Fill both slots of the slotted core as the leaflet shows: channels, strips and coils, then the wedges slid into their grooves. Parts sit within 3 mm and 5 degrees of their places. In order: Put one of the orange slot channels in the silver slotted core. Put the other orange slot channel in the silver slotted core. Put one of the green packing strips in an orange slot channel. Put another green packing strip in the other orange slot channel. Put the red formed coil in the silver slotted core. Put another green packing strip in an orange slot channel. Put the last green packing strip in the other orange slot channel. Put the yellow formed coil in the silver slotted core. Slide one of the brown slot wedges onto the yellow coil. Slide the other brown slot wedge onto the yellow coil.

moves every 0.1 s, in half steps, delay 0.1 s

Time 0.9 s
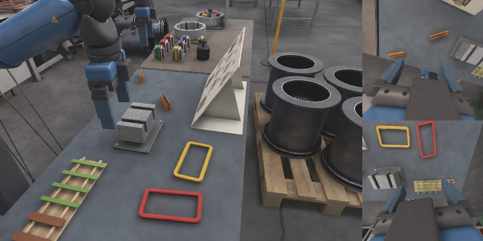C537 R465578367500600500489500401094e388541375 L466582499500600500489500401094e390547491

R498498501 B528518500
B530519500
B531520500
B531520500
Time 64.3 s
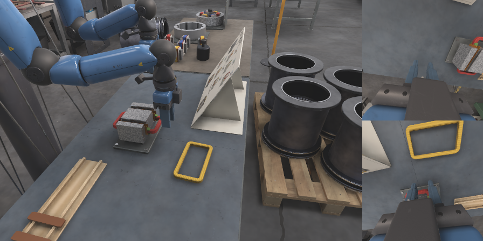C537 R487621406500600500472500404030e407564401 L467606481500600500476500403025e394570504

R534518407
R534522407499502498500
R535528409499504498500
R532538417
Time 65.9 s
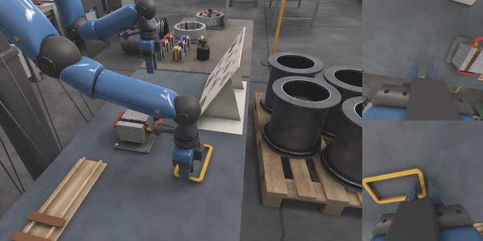C537 R500642373500600500469500405030e428552388 L467606481500600500476500403025e394570504

R498516501
R500504500
hold
hold
R500500500500500500470
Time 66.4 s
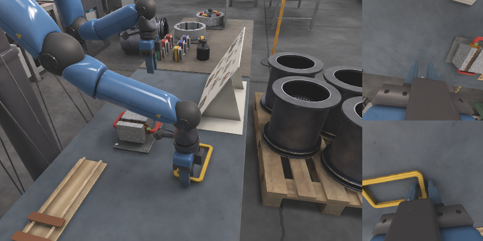C537 R500644373500600500469500405030e429551388 L467606481500600500476500403025e394570504

hold
hold
hold
hold
hold
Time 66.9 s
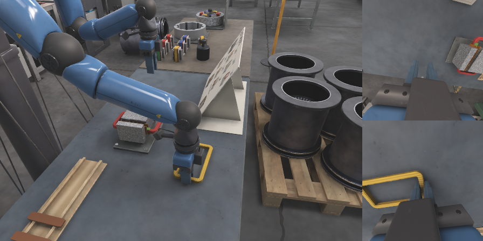C537 R500645373500600500469500405011e429551388 L467606481500600500476500403025e394570504

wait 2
R498476501
R498450505500498500500
R495424516502486499500
R486410529502472499500
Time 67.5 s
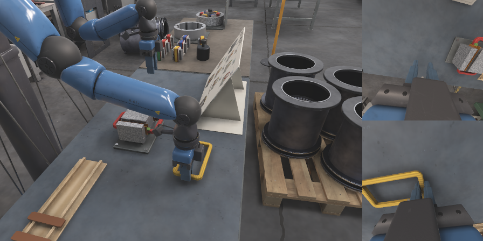C537 R499638374500600499471499404011e423555390 L467606481500600500476500403025e394570504

R476414546502456499500
R471426559503444501500
R469442564503440501500
R470454566503440501500
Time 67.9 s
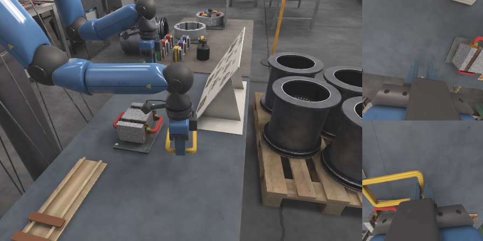C537 R494620385500600500507500400011e413561395 L467606481500600500476500403025e394570504

R470464566503438501500
R469472564503438501500
R466478566503438501500
R466482566503438501500
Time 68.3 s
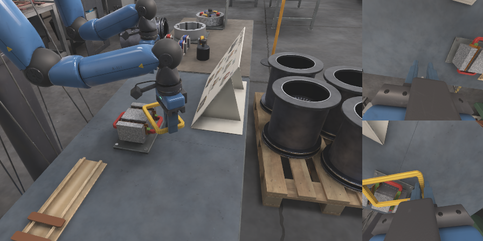C537 R487613399500600500552500415011e407564400 L467606481500600500476500403025e394570504

R468490565504438503500
R469496564504438503500
R469504563503440501500
R470516557501446502500
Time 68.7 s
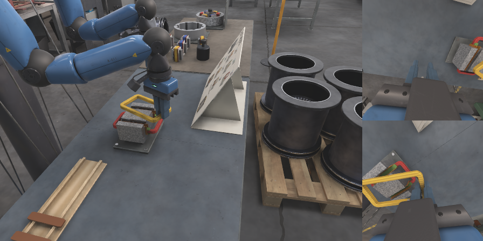C537 R480612414499600500586501450011e401566403 L467606481500600500476500403025e394570504

R479528544502460504500
R485536528502474504500
R493536513
R497528504501498502500
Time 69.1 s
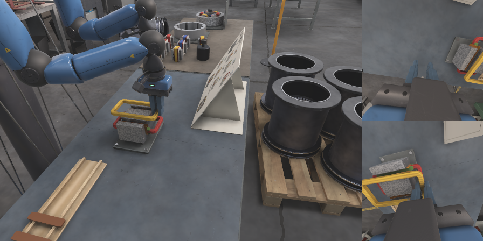C537 R476619422498600500597502475011e399567405 L467606481500600500476500403025e394570504

R500512500
hold
R497496499501500502500
hold
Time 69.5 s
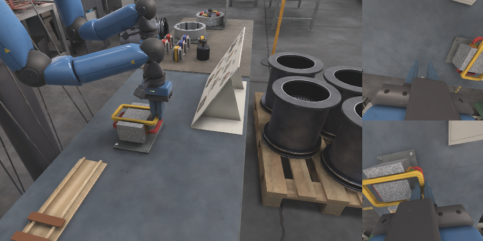C537 R476622422498600500597502475011e399567405 L467606481500600500476500403025e394570504

R500498500502500504500
R500502500
R499508498
R497516499
